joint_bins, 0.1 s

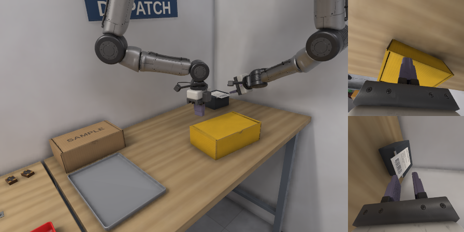R joints 1 18 -41 73 -58 6 -17, 424 -81 985, 69 59 -43, 33 27 90, 30. L joints 1 30 -81 106 6 -77 -46, 106 89 978, 0 0 -100, 81 -59 0, 0. Torso joints 737. Base. Camera -725 72 1321, 91 14 -39, 12 -99 -6

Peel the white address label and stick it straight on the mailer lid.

130 128 126 127 128 127 128 81 128 129 128 128 128 128 128 0 128 128 128 128
